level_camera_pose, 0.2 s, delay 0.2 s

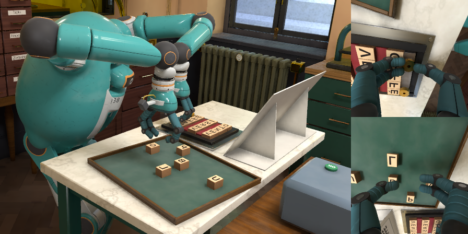R -15 439 1010, 0 100 0, -78 0 63, 38, tips 0 -28 129, 12 26 131, -12 26 131. L 30 488 1306, 1 100 1, -83 0 56, 15, tips 0 16 129, 12 -16 130, -12 -17 131. Base. Camera 523, 2 34 94, 100 -6 0
R496610503500600500422500563038t500500500i500500500m500500500 L508622577501600501417500556015t500500500i500500500m500500500 B500500500

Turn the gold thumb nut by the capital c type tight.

R496610502 L508623577500600501492499600000t500492496i500506497m500508496
